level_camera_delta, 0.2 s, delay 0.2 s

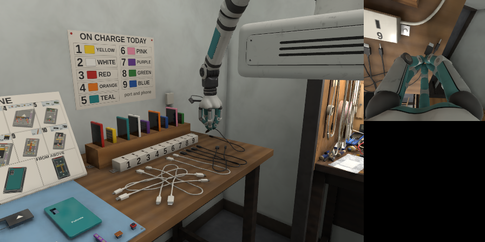R 134 285 1101, 5 100 5, 99 -5 12, 9, tips 0 -13 146, 12 -4 148, 8 10 147, -6 9 148, -11 -6 149. Base. Camera 354, 0 23 97, 100 1 0

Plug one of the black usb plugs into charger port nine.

R500500500500500500498t500499500i496501498m499500500r501497499l506504497 B500500500
